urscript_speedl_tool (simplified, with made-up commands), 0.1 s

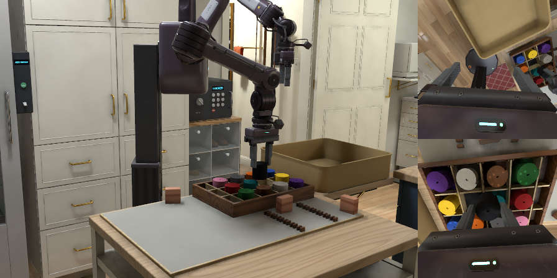R 177 390 1470, 0 100 0, -83 0 -56, 51. L 301 150 1818, 0 100 0, 2 0 -100, 110. Base. Camera 523, 0 21 98, 100 -1 0

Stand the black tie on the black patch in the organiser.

right: speedl(in_tool([-0.049, -0.120, 0.040, 0.00, 0.00, 0.00]), a=5)
right: rq_move(158)
left: speedl(in_tool([0.000, 0.000, 0.000, 0.00, 0.00, 0.00]), a=5)
left: rq_move(0)
set_base([0.000, 0.000, 0.00])
